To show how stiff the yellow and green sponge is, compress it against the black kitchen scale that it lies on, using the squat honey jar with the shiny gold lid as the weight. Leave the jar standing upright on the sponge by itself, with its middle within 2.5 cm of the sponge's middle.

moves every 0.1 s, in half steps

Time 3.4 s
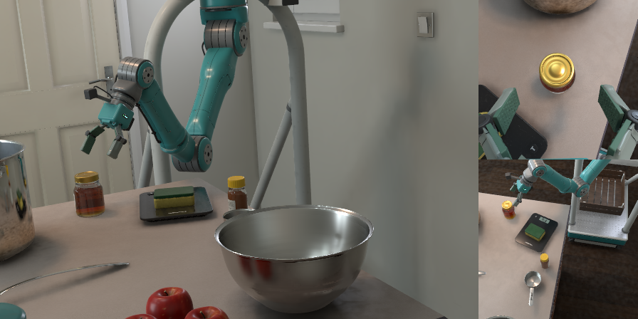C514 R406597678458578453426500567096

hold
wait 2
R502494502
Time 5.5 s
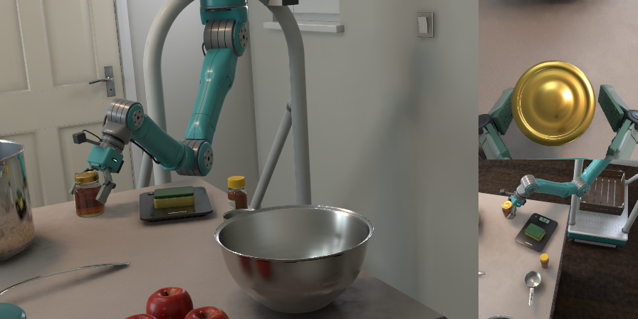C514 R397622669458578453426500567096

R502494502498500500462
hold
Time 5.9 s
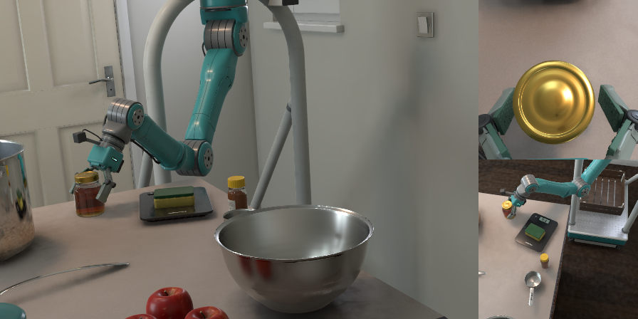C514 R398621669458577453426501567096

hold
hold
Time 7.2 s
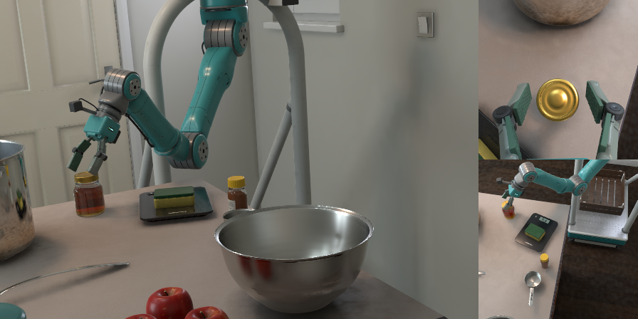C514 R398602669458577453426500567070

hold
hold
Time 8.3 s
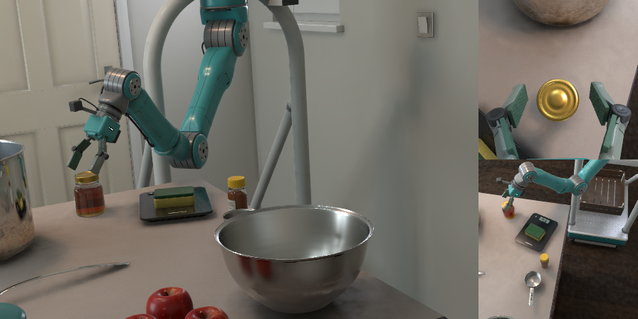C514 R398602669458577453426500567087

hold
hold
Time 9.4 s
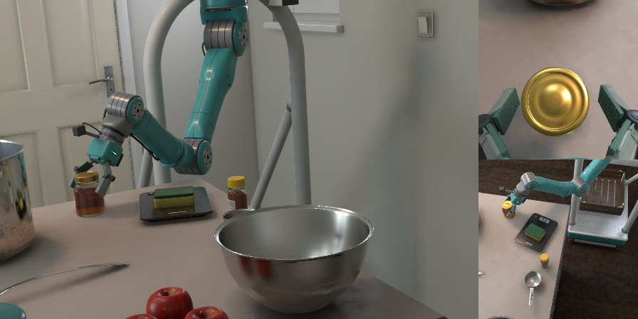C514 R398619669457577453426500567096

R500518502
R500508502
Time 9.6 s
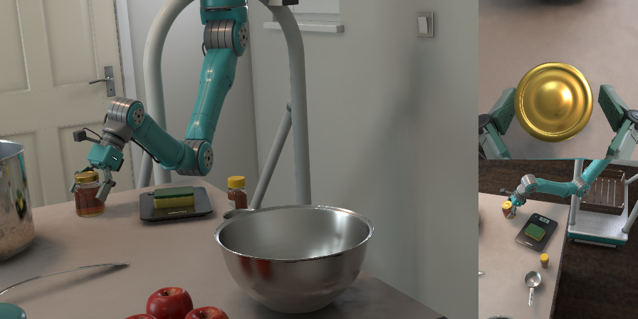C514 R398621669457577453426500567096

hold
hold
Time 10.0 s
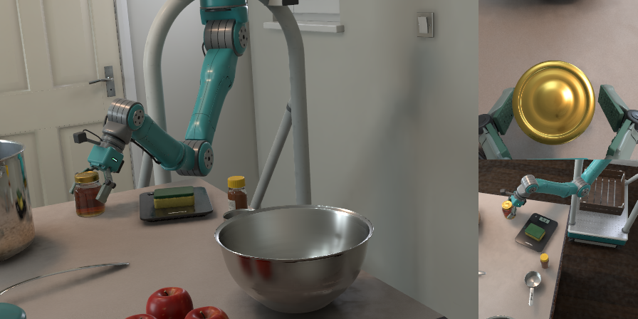C514 R398622669457577453426500567096

hold
hold
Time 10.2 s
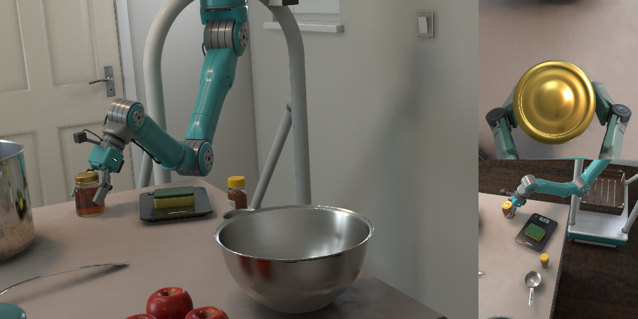C514 R398621669457577453426500567070

hold
hold
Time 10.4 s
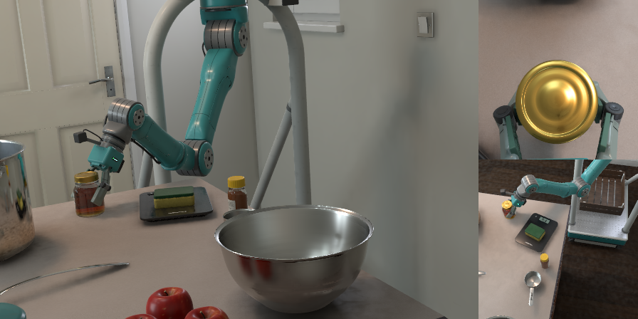C514 R398621669457577453426500567069

R499488504
R499470504
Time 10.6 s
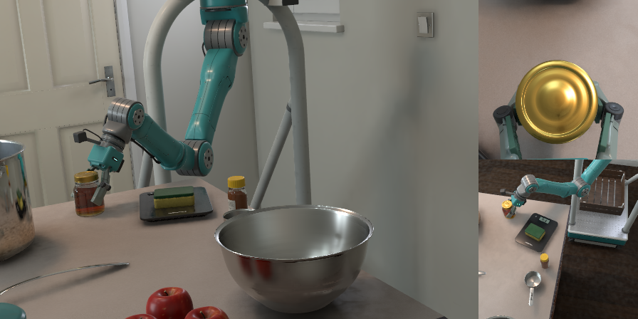C514 R398621669457577453426500567069

R500444502
R502424502
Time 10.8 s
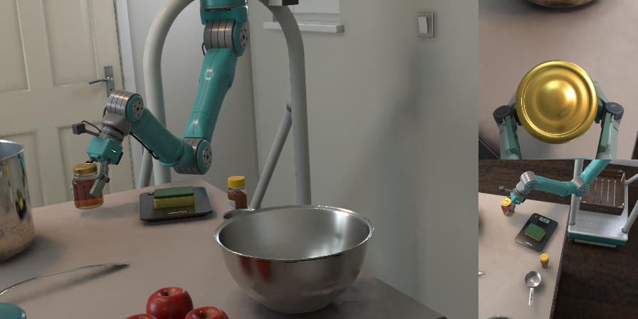C514 R398616669457577453426500567069

R502422502
R502432502
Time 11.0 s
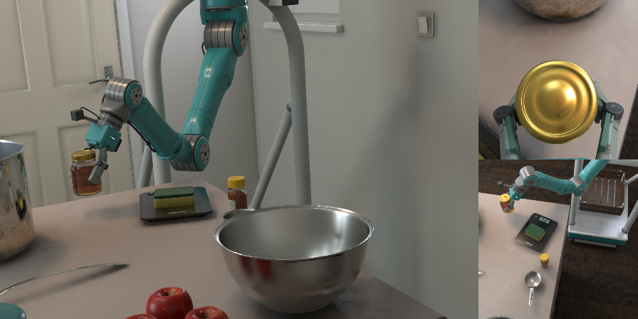C514 R398606669457577453426500567069

R500452502
hold
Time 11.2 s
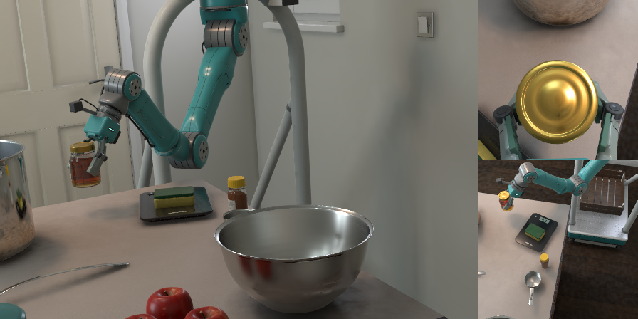C514 R398603669457577453426500567069

R501492504
hold
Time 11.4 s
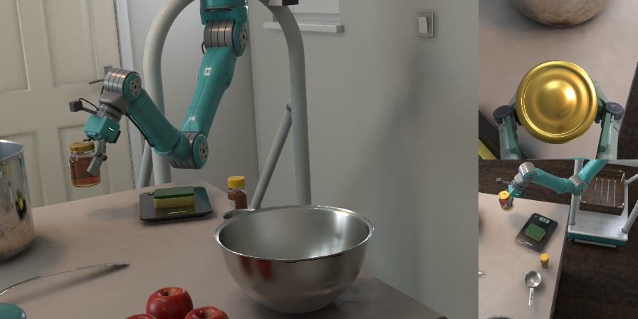C514 R398602669457577453426500567069

hold
R520490501500498500500
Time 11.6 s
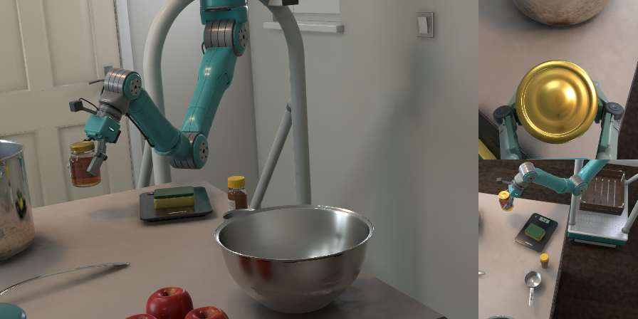C514 R398603669457577453426500567069

R541486498500494500500
R557484496500492500500
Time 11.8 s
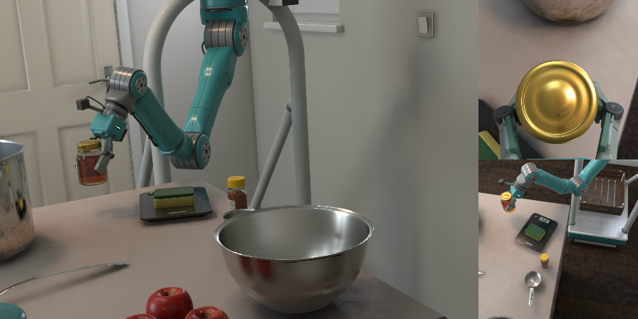C514 R402602669458577452424500565069

R569484496500490500500
R584486494500486500500
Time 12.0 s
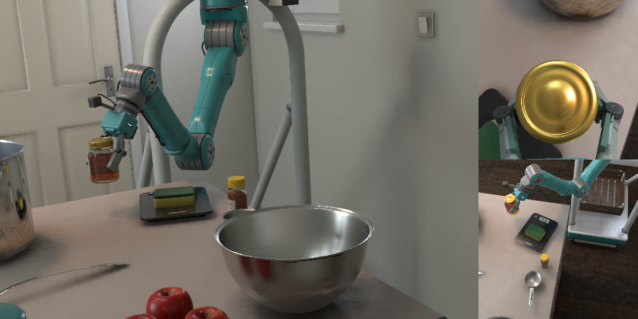C514 R412600668461577450421499561069

R596488491500484500500
R598490492500484500500
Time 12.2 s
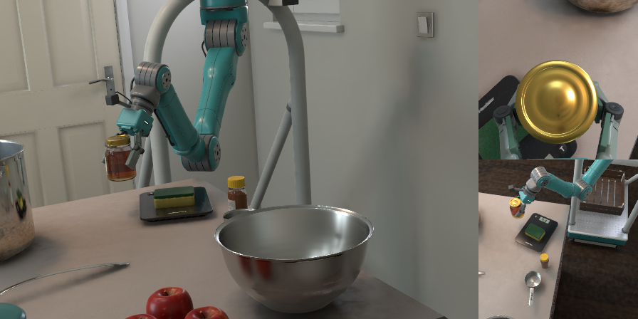C514 R420600666463577448418499558069

R598492492500486500500
R598494492498486498500
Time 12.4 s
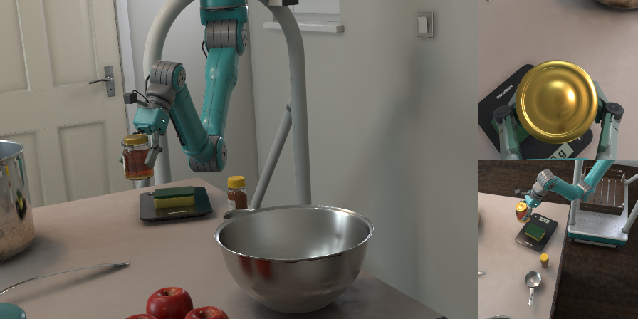C514 R431599665466577446415499553069

R596500491498486498500
R580512493500488500500
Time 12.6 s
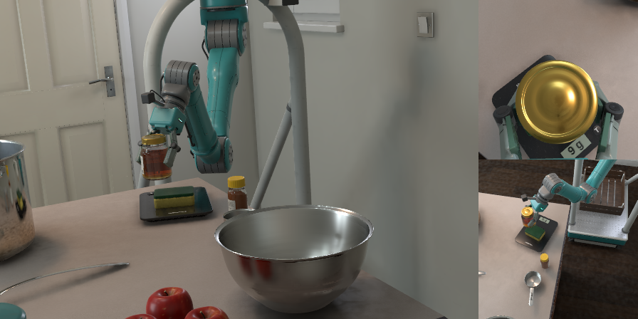C514 R442600664469577444412500548069

R561526496500490500500
R536534499
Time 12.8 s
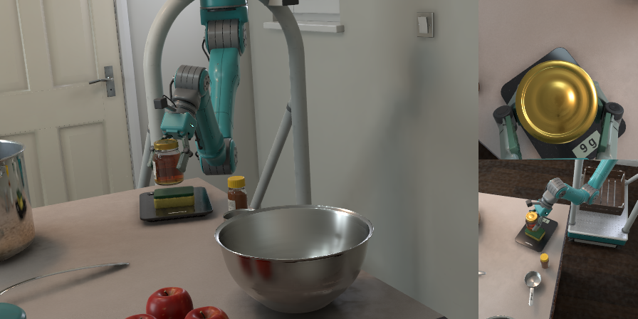C514 R450604663472577443410500545069

R516532502
R504524503
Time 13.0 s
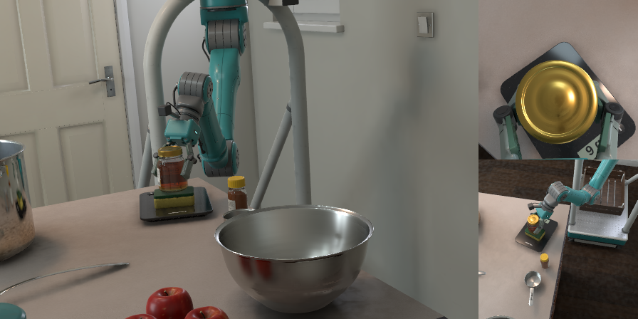C514 R451609663472577443410500544069

R500512502
R499502504
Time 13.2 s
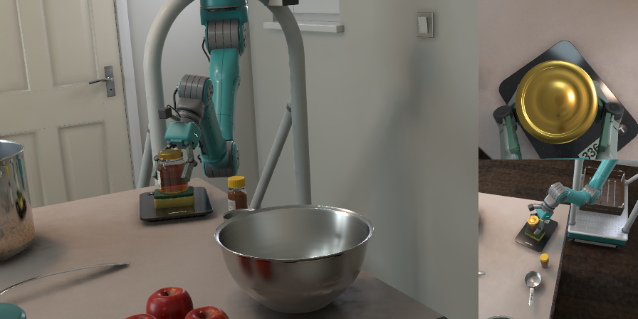C514 R451609663472577443410500544069

hold
R500500502
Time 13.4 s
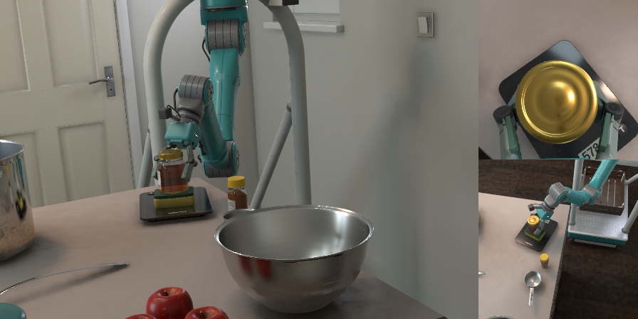C514 R451609663472577443410500544069

hold
R499494504
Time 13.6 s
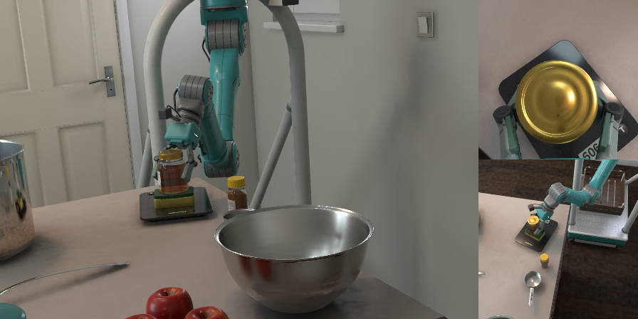C514 R451609663472577443410500544069

hold
R500496502
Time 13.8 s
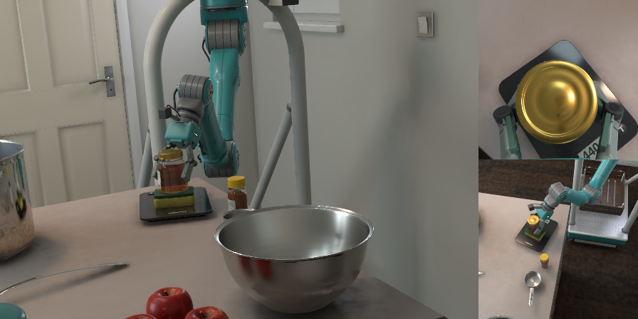C514 R451609663472577443410500544069

hold
hold
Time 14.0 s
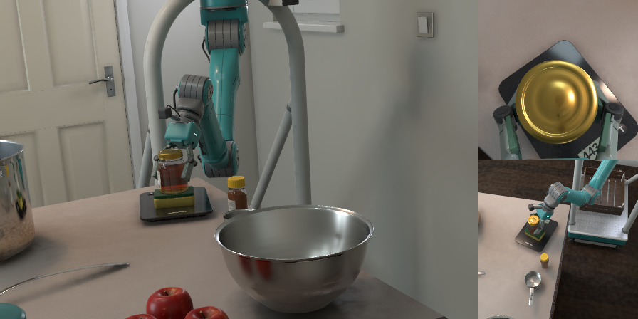C514 R451609663472577443410500544069

R499494504
hold
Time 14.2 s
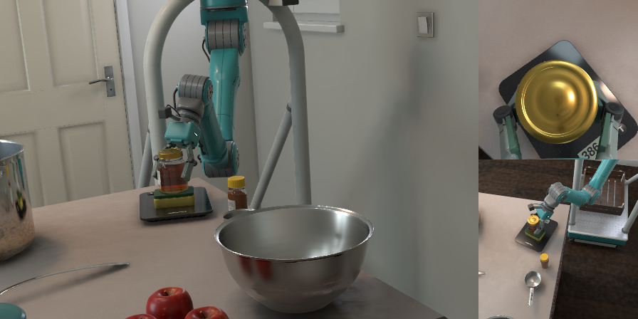C514 R451609663472577443410500544069

hold
hold
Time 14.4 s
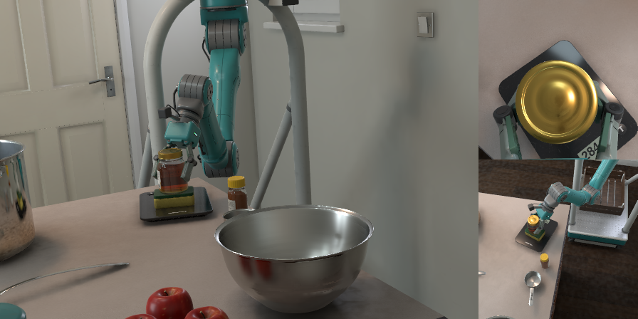C514 R451609663472577443410500544069

hold
hold
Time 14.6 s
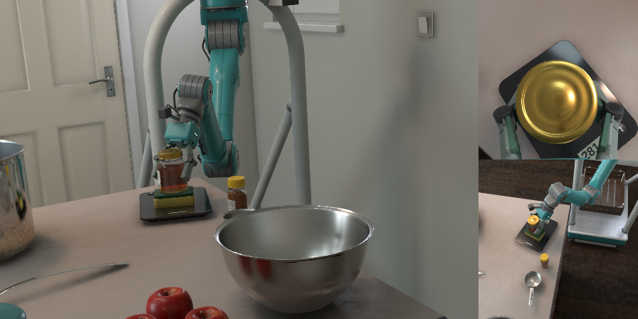C514 R451609663472577443410500544069

hold
hold
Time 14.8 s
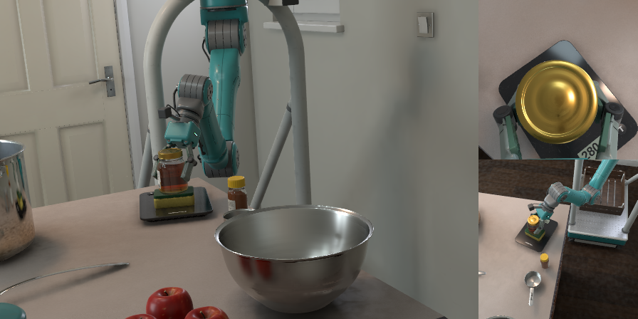C514 R451609663472577443410500544069

R500498502500500500527
hold
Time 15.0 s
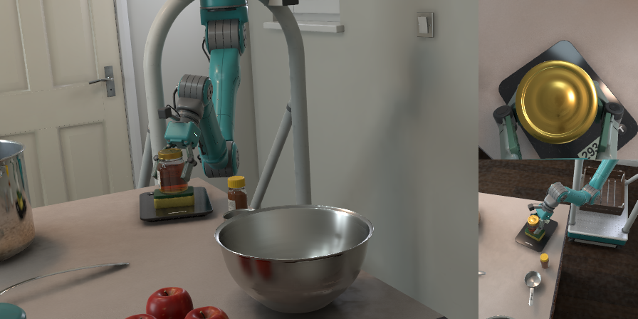C514 R451609663472577443410500544069

hold
hold
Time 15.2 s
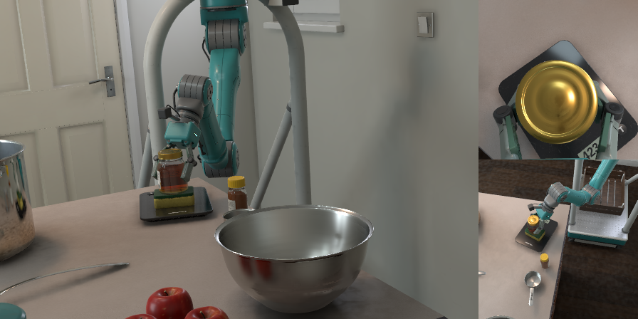C514 R451609663472577443410500544070

hold
hold
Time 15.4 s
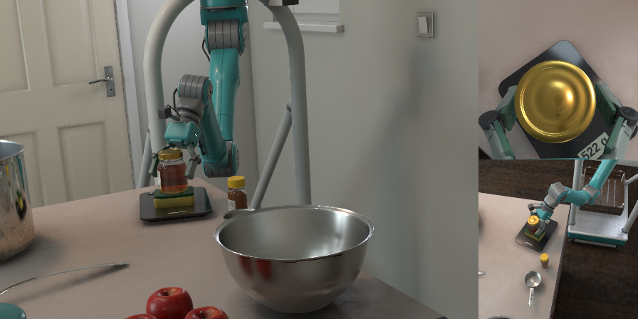C514 R451609663472577443410500544094

hold
hold
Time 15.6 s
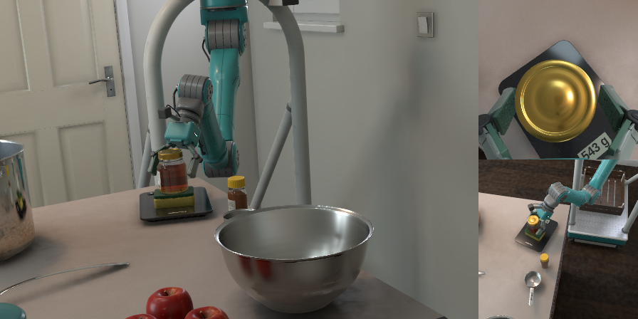C514 R451609663472577443410500544096

R501496504
R505488511
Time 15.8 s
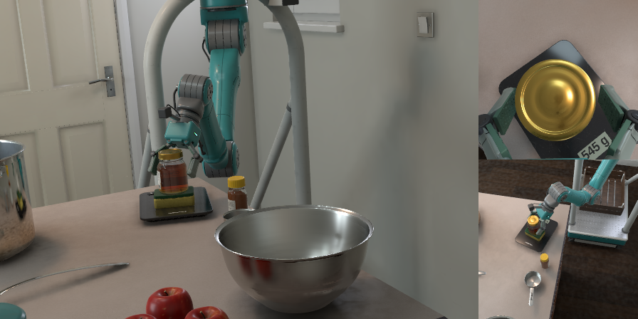C514 R451609664472577443410500544096

R509476519
R516458531
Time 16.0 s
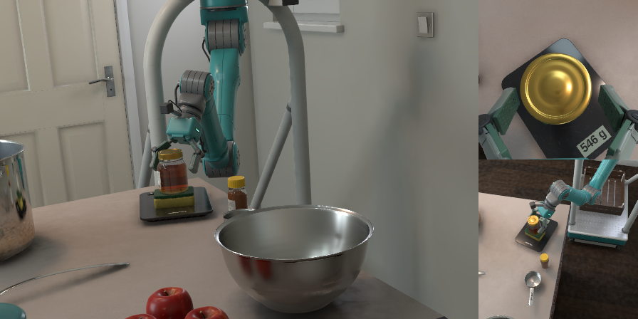C514 R452606666472577443410500544096

R520440541
R522432547
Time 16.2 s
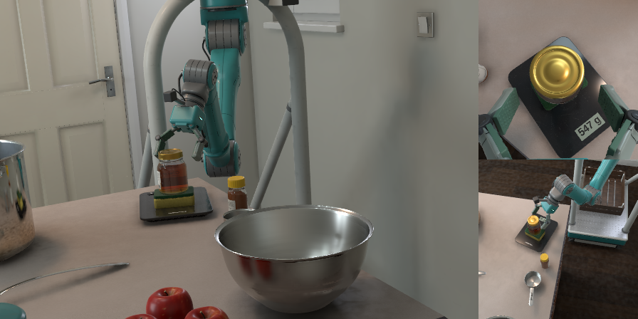C514 R455599671472577443410500544096

R524432548
R521442539500500502500
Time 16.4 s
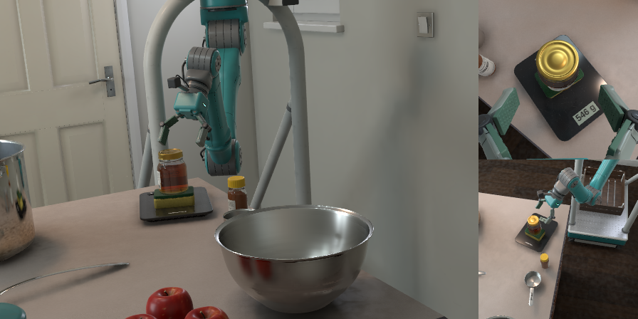C514 R457592676472577443410500544096

R514456530498500502500
R507474519
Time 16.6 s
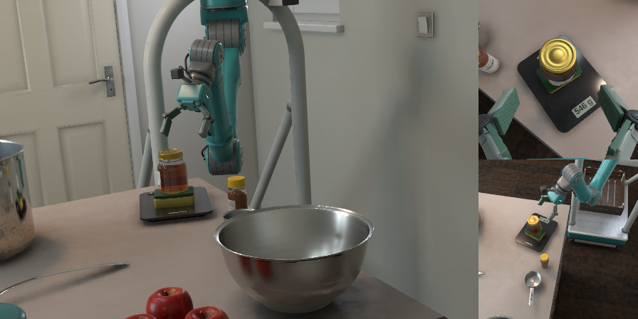C514 R459588679471576442410500544096

hold
R500496502
hold
